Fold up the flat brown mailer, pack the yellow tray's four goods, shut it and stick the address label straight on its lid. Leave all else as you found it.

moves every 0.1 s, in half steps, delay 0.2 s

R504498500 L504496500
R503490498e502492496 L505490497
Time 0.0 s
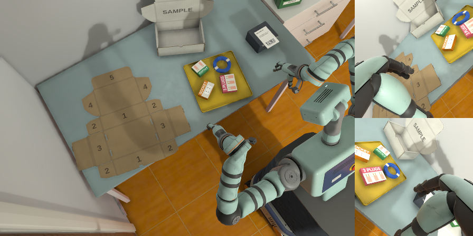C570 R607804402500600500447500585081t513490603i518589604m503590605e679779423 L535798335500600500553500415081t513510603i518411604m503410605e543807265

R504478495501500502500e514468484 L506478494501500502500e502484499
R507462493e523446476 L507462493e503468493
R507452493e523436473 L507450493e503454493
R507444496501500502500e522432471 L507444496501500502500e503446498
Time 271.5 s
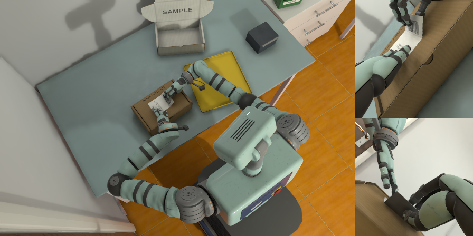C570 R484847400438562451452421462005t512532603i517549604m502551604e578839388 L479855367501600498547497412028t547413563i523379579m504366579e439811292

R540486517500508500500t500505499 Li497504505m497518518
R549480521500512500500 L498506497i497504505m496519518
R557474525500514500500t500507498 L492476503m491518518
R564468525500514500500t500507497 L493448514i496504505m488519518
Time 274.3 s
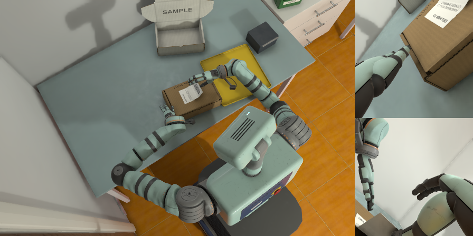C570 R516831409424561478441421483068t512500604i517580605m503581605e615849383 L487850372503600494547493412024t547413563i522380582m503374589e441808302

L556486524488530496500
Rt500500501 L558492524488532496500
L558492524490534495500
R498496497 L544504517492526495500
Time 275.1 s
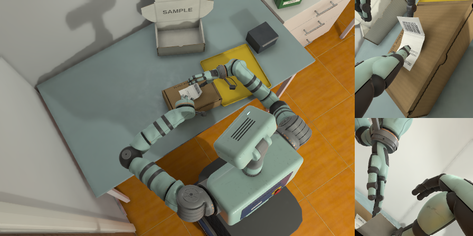C570 R516830409424561478441421483068t512500605i517580605m503581605e614849383 L505845379502598479512479403024t547413562i522380582m503374589e450806317

Rt499499500 L498534497m500498497
R500496500 L497532499m501503502
R505490504t502498500 L498524501m501503504
R506484506t503499500 Lm501504504
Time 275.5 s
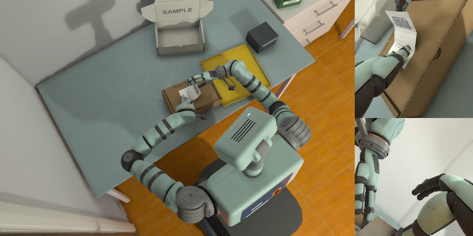C570 R515830408424561479441421483069t510499605i517580605m503581605e613849383 L505851379502599483512483402027t547413562i522380581m503368581e450811315

R509480506t503499500 Lm502504504
R509480506t501500500 Lm502506506
R508480505 Lm502507507
R507484503 Li500502503
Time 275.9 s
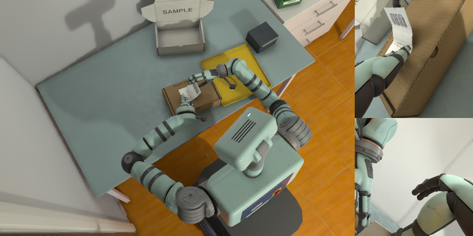C570 R516827408424561478441421483070t513498605i517580605m503581605e614848384 L505852379501599486512486402029t547413562i522378580m503366579e450812314

R504490502 Lm502509509
Li500503504m502510510
Li500504504m502513513
L499514498m502511512
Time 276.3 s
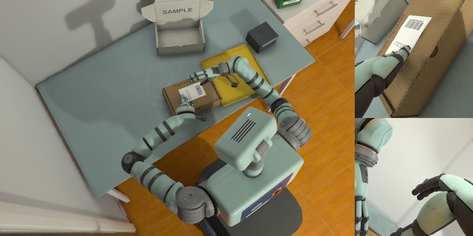C570 R518824409424561478441421483070t513498605i517580605m503581605e615847386 L505852379502599485512485402029t547413562i522377579m503366577e450812314

Li500504504m502511513
Lm502511513
R499498503 Lm502512514
R499500503 Lm502512515
Li500504505m502513515
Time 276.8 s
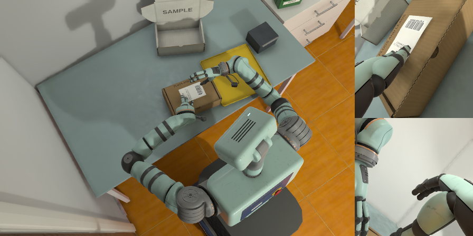C570 R518824409424561478441421483070t513498605i517580605m503581605e615847386 L505852380502599486512485402028t547413562i522379580m503367578e450812314

R500498500 Lm502514516
Lm502515517
R504498502501500497500 L498514497m502516517
R524496511505498485500 L491508494
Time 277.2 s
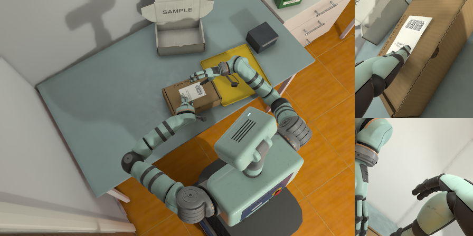C570 R517824409424561478441421483070t513498605i517580605m503581605e615847386 L505852380502599486512486402028t547413562i522379581m503367579e450812314

R546496520509496473500 L484504489i500504504m502516517e495498496
R555500526513496468500 L473504484m500517517
R555506526513496468500 L461506477m498515516
R550520530512496466500 L454508473m498517516
